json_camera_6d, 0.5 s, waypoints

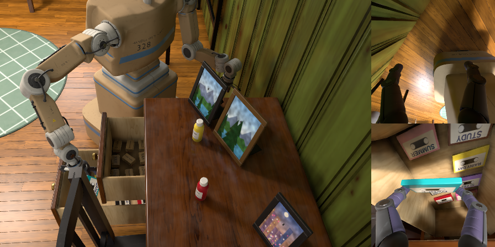R -382 264 1408, 22 69 69, 26 -72 65, 96, tips 0 -57 146, 0 55 146. L 189 -143 1862, -18 58 80, -64 55 -54, 126, tips 0 75 146, 0 -74 147. Camera 1709, 8 -65 -76
{"right": {"position": [-0.382, 0.264, 1.408], "rotation": [-0.942, -0.036, 0.333, 0.256, -0.718, 0.647], "gripper": 0.096, "thumb": [0.000, -0.057, 0.146], "index": [0.000, 0.055, 0.146]}, "left": {"position": [0.189, -0.143, 1.862], "rotation": [0.749, 0.606, -0.268, -0.638, 0.549, -0.539], "gripper": 0.126, "thumb": [0.000, 0.075, 0.146], "index": [0.000, -0.074, 0.147]}}

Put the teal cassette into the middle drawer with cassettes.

{"right": {"position": [-0.366, 0.308, 1.447], "rotation": [-0.942, -0.036, 0.334, 0.256, -0.719, 0.646], "gripper": 0.081, "thumb": [0.000, -0.041, 0.147], "index": [0.000, 0.027, 0.145]}, "left": {"position": [0.189, -0.143, 1.862], "rotation": [0.749, 0.606, -0.268, -0.638, 0.549, -0.539], "gripper": 0.126, "thumb": [0.000, 0.075, 0.146], "index": [0.000, -0.074, 0.147]}}
